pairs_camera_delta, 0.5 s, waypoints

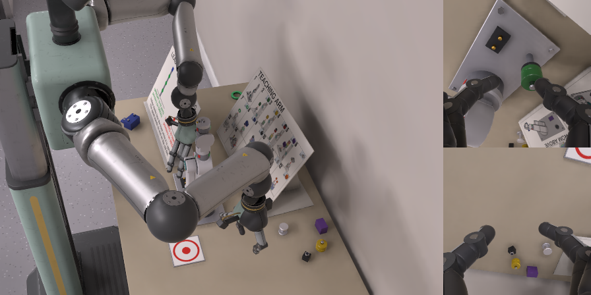R 72 242 1503, -3 70 71, -52 -62 59, 49, tips 0 -35 145, 23 98 133, 0 32 146, -23 98 133. L -88 34 1834, 10 79 61, 68 -50 54, 39, tips 0 29 144, 23 -88 140, 0 -27 146, -23 -88 140. Base. Camera 1432, 3 -71 -71

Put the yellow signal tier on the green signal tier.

R: position x=+0 y=+0 z=+0 rotation rx=+0.0 ry=+0.3 rz=-0.2 grip=-1 thumb thumb_x=+0 thumb_y=+0 thumb_z=+0 index index_x=+0 index_y=+4 index_z=-4 middle middle_x=+0 middle_y=-1 middle_z=+0 ring ring_x=+0 ring_y=+4 ring_z=-4 | L: position x=-121 y=-2 z=+40 rotation rx=+6.6 ry=-21.7 rz=-8.5 grip=+10 thumb thumb_x=+0 thumb_y=+5 thumb_z=+0 index index_x=+0 index_y=-12 index_z=-9 middle middle_x=+0 middle_y=-5 middle_z=+0 ring ring_x=+0 ring_y=-12 ring_z=-9 | base forward=+0 left=+0 turn_left=+0.0
